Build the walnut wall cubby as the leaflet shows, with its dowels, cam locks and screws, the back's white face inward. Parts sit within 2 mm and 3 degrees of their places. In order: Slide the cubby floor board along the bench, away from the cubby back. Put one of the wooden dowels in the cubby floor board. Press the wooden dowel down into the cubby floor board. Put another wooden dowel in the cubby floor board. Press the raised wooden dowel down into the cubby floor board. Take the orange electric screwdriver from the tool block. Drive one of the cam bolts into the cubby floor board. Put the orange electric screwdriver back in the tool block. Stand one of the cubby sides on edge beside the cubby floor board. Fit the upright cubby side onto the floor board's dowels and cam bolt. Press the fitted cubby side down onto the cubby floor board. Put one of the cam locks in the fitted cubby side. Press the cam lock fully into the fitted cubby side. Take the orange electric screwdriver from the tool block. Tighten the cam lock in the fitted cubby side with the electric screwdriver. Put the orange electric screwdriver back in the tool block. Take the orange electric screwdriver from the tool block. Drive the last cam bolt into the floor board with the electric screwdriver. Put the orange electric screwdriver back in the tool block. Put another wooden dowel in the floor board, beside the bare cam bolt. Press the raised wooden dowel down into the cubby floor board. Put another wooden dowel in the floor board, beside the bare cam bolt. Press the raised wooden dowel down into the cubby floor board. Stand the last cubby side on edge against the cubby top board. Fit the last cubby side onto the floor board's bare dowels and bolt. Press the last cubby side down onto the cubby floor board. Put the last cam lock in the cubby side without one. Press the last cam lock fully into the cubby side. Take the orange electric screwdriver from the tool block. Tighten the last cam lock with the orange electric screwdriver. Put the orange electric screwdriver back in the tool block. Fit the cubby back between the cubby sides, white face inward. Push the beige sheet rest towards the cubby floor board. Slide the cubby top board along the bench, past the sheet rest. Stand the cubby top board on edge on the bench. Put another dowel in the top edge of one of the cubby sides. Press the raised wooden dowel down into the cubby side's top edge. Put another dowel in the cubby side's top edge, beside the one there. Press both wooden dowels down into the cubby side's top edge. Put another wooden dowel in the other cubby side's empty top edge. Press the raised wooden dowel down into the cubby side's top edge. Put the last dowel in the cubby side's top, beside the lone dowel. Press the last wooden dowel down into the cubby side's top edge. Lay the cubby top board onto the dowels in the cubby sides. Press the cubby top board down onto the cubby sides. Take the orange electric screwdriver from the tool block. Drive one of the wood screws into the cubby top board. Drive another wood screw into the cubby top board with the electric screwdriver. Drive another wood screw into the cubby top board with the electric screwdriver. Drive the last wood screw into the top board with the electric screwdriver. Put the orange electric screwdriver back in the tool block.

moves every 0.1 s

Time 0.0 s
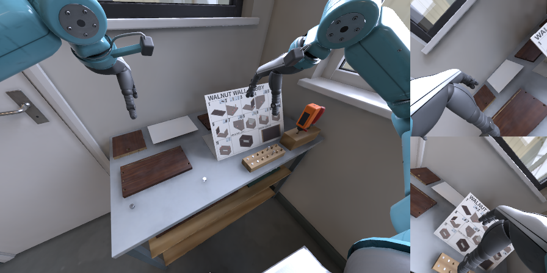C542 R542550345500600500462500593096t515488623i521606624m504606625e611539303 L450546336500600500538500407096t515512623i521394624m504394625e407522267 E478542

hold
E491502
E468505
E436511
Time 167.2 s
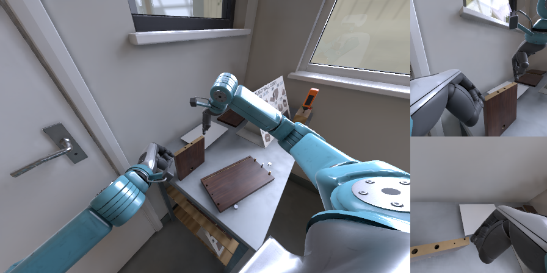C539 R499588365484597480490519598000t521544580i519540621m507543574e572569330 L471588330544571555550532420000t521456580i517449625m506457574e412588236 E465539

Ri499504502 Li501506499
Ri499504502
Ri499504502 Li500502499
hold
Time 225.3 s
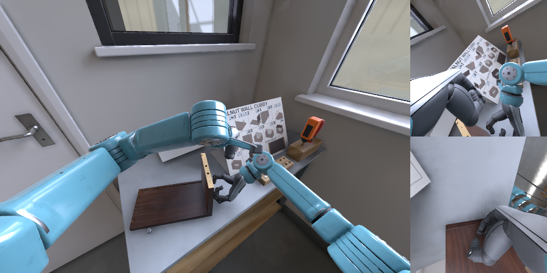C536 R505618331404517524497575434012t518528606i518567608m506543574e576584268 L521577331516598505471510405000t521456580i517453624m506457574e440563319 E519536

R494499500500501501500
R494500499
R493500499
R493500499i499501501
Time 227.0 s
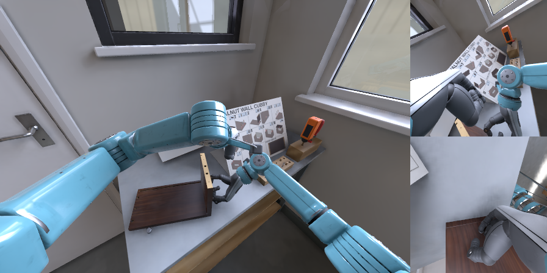C536 R502618331405517525496575435013t518528606i517567608m506543574e575584268 L520577330517598505472510404000t521456580i517453624m506457574e439562319 E519536

Ri499500500 L479502485495495496500e477491500
Ri500499500 L475503489492491493500e471495498
L472504491490489491500e467502495
L471505491489489490500e467508491
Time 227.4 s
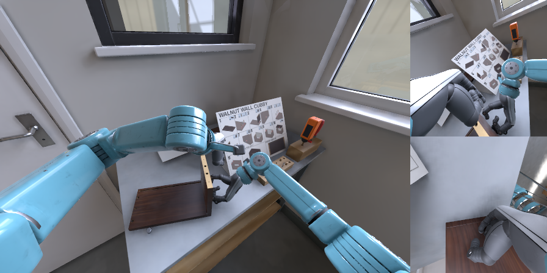C536 R502618331405517525496575435013t518528606i517567608m506543574e575584268 L511578325526597498483502401000t521456580i517453624m506457574e428560318 E519536

L471505491489489490500
Ri500500499 L471505491489488490500
L471506492489488490500
L472508493490489491500
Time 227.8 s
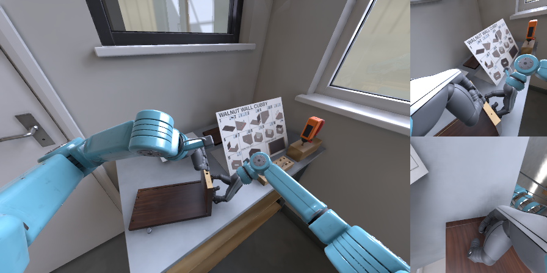C536 R502618331405517525496576435012t518528606i517567607m506543574e575584268 L499580321542590489500488401000t521456580i517453624m506457574e413564312 E519536

L474516496490489491500
L477526500490489490500
L484538507491491491500
L491547512492492493500
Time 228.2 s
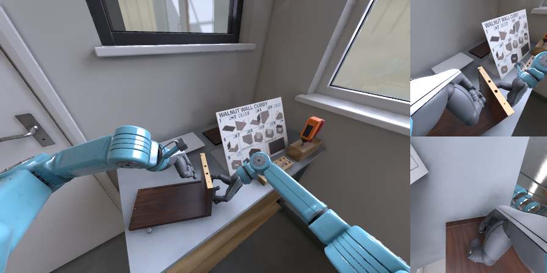C536 R502618331405517525496576435012t518528606i517567607m506543574e575584268 L490590320556581484512474404000t521456580i517453624m506457574e397569300 E519536

L496551516494493495500
L498551516495494495500
L500549515496495496500
L502545512497496496500
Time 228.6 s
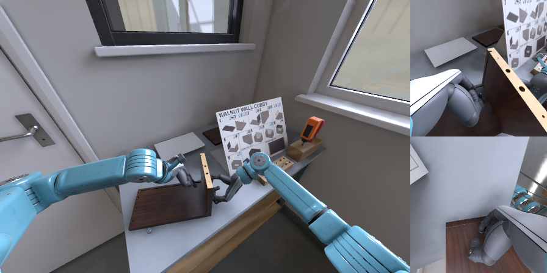C536 R502618331405517525496576435012t518528606i517567607m506543574e575584268 L489611327563576483518464408000t521456580i517453624m506457574e393576293 E519536

L506535505498497497500
L509524499499498499500
L509514496
L507508496
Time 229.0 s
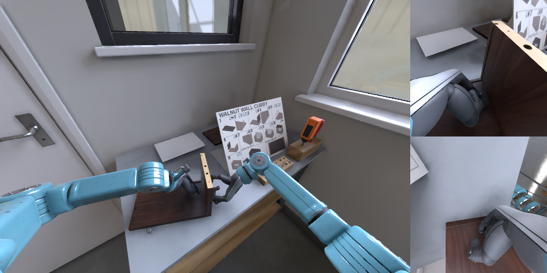C536 R502618331405517525496576435012t518528606i517567607m506543574e575584268 L492622327565574483519462410000t521456580i517453624m506457574e396582291 E519536

L506507495
L506508494
L504509496
L501508498
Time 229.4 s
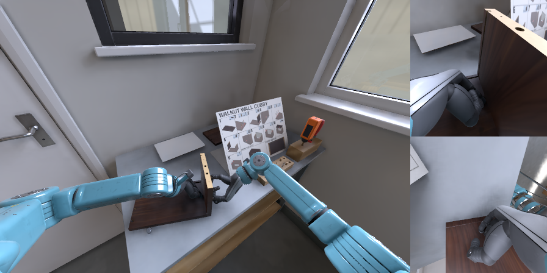C536 R502618331405517525496576435012t518528606i517567607m506543574e575584268 L495625326566574484520462409000t521456580i518455624m506457574e398584291 E519536

R499500500 L500508499i500498501
L501507498
R498500500
Ri500500501 Li499494502
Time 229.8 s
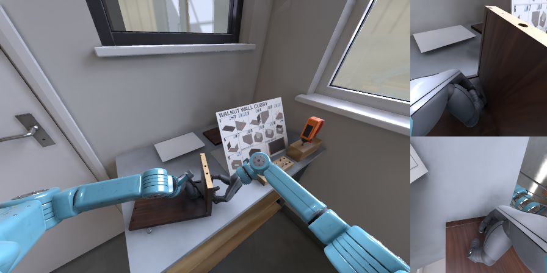C536 R502618331405517525496576435012t518528606i517566607m506543574e575584268 L495626326566574484520463409000t521456580i518458622m506457574e398585290 E519536

R497500500 Li498493503
L502505497499500500500i498490503
Li498489504
R496499500 Li498491503
Ri499501502
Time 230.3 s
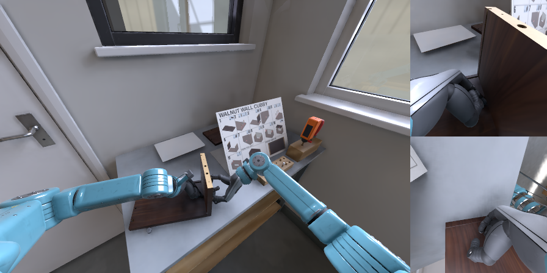C536 R502619330405517525497576435012t518528606i518566607m506543574e575584268 L495626326566573484520462409000t521457580i518457623m506457574e398585290 E519536

Li498489504
Ri499502502 Li497486504
R496499500 Li497485504
Ri499502502 Li497487504
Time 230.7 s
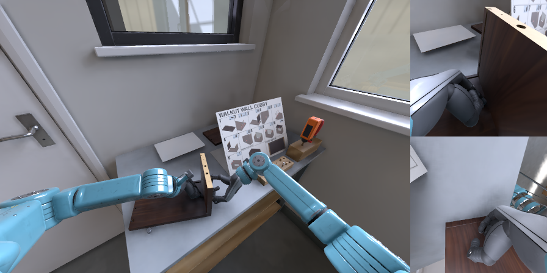C536 R502619331405517525497576435012t518528606i518566607m506543574e575584268 L495625326566573484520462409000t521457580i518457623m506457574e398585290 E519536

hold
Ri499503502 Li497486504
Li497484505
hold
hold
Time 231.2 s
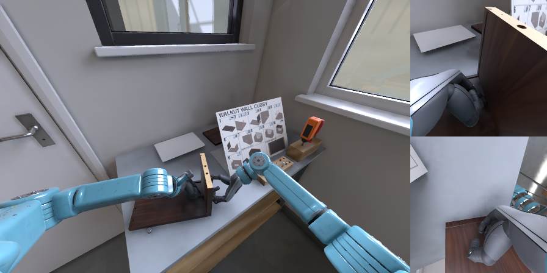C536 R502619331405517525497576435012t518528606i517566607m506543574e575584268 L495625326566573484520462409000t521456580i518456623m506457574e398585290 E519536

R502499501 L499502499
R508497502i499503503 L496497501i497484505
R517494502500499500500i499503502e510493501 L490491506i497484504
R523491501500497499500i500499499e514490502 L484484510
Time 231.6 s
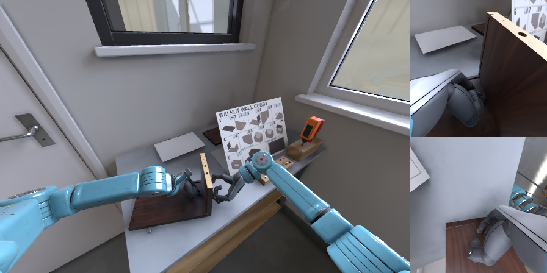C536 R504618331404517524496576435013t518528606i517569610m506543574e577583268 L494624326566573483520462410000t521456580i517449625m506457574e396583291 E519536

R527487496500493497500e515487503 L483473510i498492501
R528483489501488494500 L484464508i501505499
R530479485502485493500i500499499 L481458509i501508498
R531478484501483492500 L475458509i501508498
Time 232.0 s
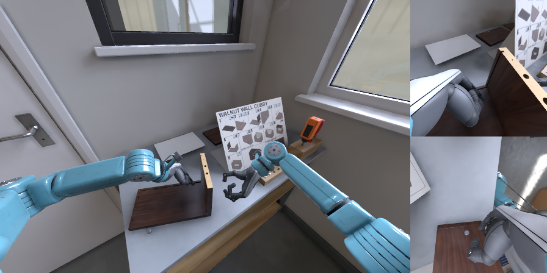C536 R517610327403523510512576436013t518528606i517567608m506543574e583577269 L486610330566574484520462410000t521456580i516447626m506457574e390573291 E519536

R532478484501482492500e515474506 L470463511
R531478483501482492500e516472505 L468471511
R531477482502482492500e515473503 L473479509
R531477483502482492500e514471502 L481486507
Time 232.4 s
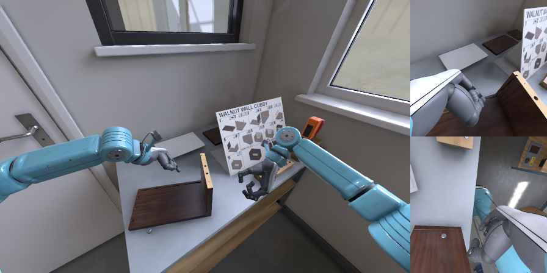C536 R530601319407535486536575444013t518528606i517567608m506543574e590567271 L473597334566574483520462410000t521456580i517452625m506457574e381560287 E519536

R531478484501482492500e513467502 L490493504
R531480485501482492500e512466502
R532482486501482492500e510467500
R532485488501482492500e507468500
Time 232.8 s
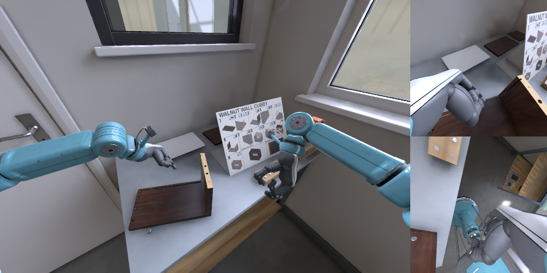C536 R544593311418546465557570458013t518528606i517567608m506543574e596553271 L471595335566574483520462410000t521456580i517452625m506457574e380557285 E519536

R531487490501482492500e504469500
R531490492502482492500e504472499
R532491493502482492500e503473498
R532493494501483492500e501474498
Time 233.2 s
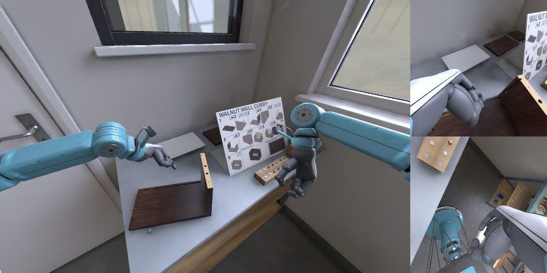C536 R558589307436555447574564477013t518528606i517567608m506543574e598541271 L471595335566574483520462410000t521456580i517452625m506457574e380557285 E519536

R531493495501483492500e501476496
R531494495502482492500e502478496
R531494494502482492500e503477494
R531494494502483492500e503476493
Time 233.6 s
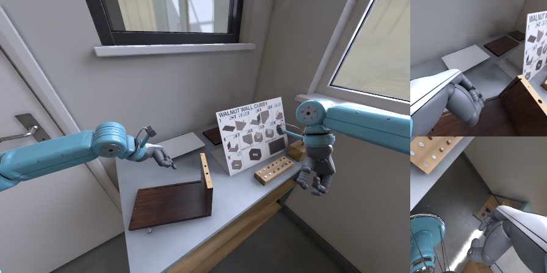C536 R573587304458563435583555499013t518528606i517567608m506543574e599531269 L471595335566574483520462410000t521456580i517452625m506457574e380557285 E519536

R531493494502483491500e501472492
R532494494502482491500e502473490
R531494493502482492500e506479489
R531494493501483492500
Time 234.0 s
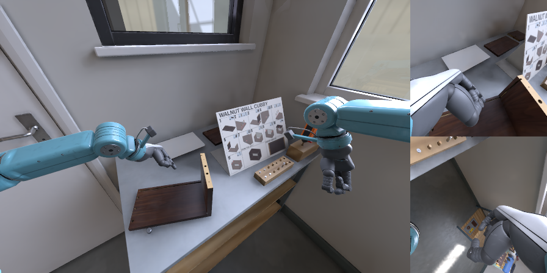C536 R587584301483568429587545522013t518528606i517567608m506543574e600520265 L471595335566573483520462410000t521456580i517452625m506457574e380557285 E519536

R531494493502483492500
R531494493502482492500
R531494493502482492500
R531494493502483492500
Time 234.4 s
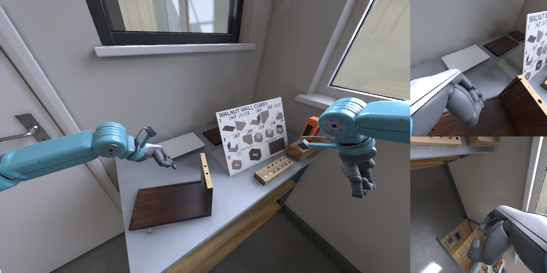C536 R601582299510571430583534545013t518528606i517567608m506543574e606516258 L471595335566573483520462410000t521456580i517452625m506457574e380557285 E519536

R531494492501483492500
R531495492501483492500
R531494493502483492500
R531494493502483492500
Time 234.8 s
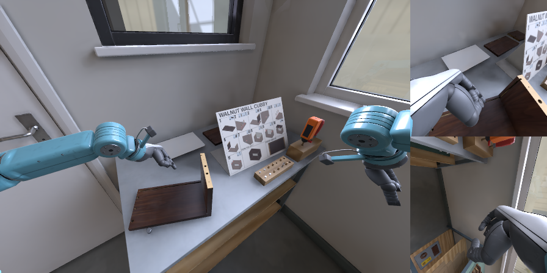C536 R616579296534570437572523565013t518528606i517567608m506543574e613514249 L471595335566573483520462410000t521456580i517452625m506457574e380557285 E519536

R532494494502482492500
R533493496501482492500
R533492498501483492500e520511471
R533492500502483492500e523522469
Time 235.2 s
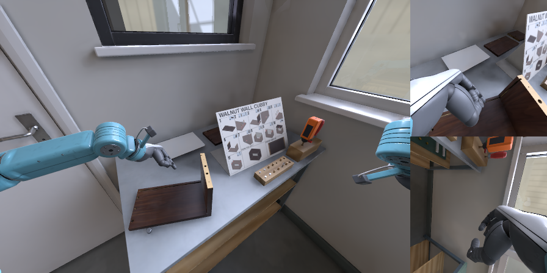C536 R630576295557565450555514582013t518528606i517567608m506543574e620515237 L471595335566573483520462410000t521456580i517452625m506457574e380557285 E519536

R534491502502483492500e522523466
R534491503502482492500e518523467
R534490503502482491500e516526466
R535490502502483491500e513525466
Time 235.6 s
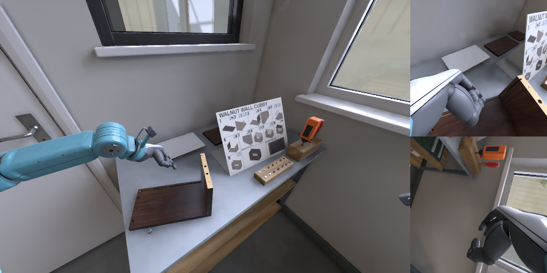C536 R645572297575559469533506594013t518528606i517567608m506543574e629526223 L471595335566573483520462410000t521456580i517452625m506457574e380557285 E519536

R535491502502483492500e509520466
R535490503502483492500
R533490503502483492500
R531491503501484493500
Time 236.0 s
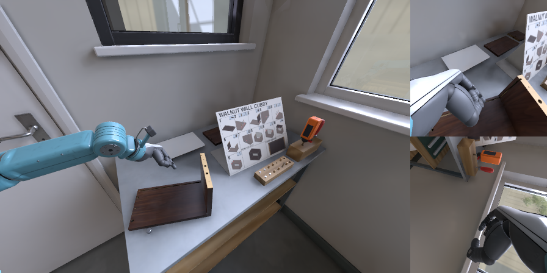C536 R660567299586550490510502599013t518528606i517567608m506543574e632532209 L471595335566574483520462410000t521456580i517452625m506457574e380557285 E519536

R525494502501487494500
R517496501501491496500
R508498500501496498500
hold
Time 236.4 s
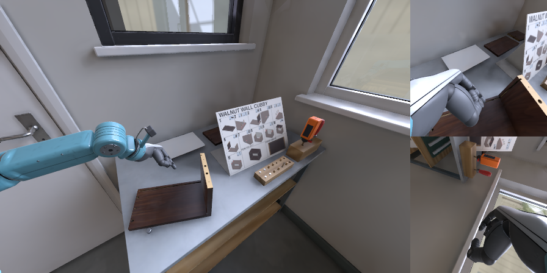C536 R668565300589545503497500600013t518528606i517567608m506543574e632536203 L471595335566574483520462410000t521456580i517452625m506457574e380557285 E519536

hold
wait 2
B500500501
B501499508
B503496521
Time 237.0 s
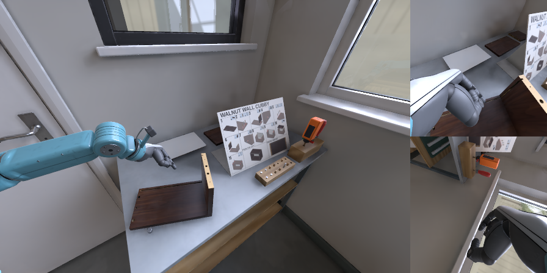C536 R668565300589545503497500600013t518528606i517567608m506543574e632536202 L471595335566574483520462410000t521456580i517452625m506457574e380557286 E519536

R500500501 B505492536
B507489549
B509487559
B510486567
